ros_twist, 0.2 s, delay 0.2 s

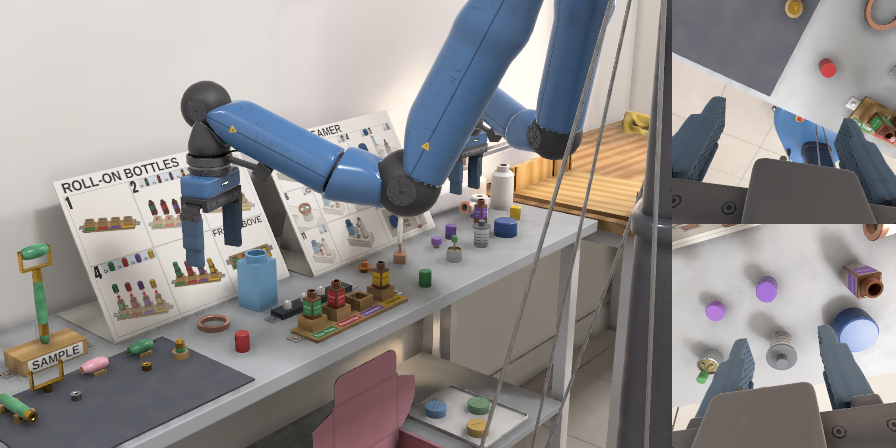R 376 -466 125, 0 1 -100, -31 -95 -1, 56. L 522 309 207, 0 0 -100, 0 -100 0, 94. Base. Camera -252 1427 681, 43 -85 -31, -90 -45 -1

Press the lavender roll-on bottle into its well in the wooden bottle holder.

right_twist: {linear: {x: -0.016, y: -0.144, z: -0.060}, angular: {x: 0.00, y: 0.00, z: 0.00}}
right_gripper: {position: 0.056}
left_twist: {linear: {x: 0.000, y: 0.000, z: 0.000}, angular: {x: 0.00, y: 0.00, z: 0.00}}
left_gripper: {position: 0.094}
cmd_vel: {linear: {x: 0.000, y: 0.000}, angular: {z: 0.00}}
